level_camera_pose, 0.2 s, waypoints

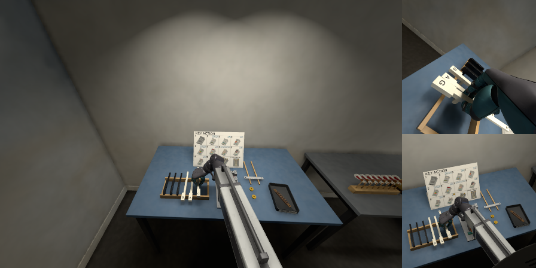R -17 768 555, 0 100 -1, -100 0 3, 8, tips 15 36 122, 24 59 122, 7 60 122, -9 29 71, -16 30 62. Base. Camera 872, 0 56 83, 100 0 0
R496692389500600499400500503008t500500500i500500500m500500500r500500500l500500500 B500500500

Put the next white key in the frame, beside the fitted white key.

R496690389500600499400500503000t501511496i499494498m500495498r500500497l501500502
